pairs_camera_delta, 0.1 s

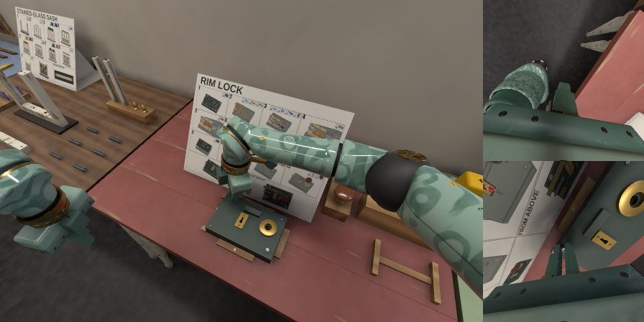R -21 94 617, -7 68 73, 31 71 -64, 8. L -333 168 477, 0 67 75, 21 -73 65, 0. Base. Head 0 48. Camera 565, 0 -67 -74

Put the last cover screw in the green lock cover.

R: position x=+0 y=-1 z=+0 rotation rx=+0.1 ry=+0.0 rz=+0.0 grip=+14 | L: position x=+0 y=+0 z=+0 grip=+1 | base forward=+0 left=+0 turn_left=+0.0
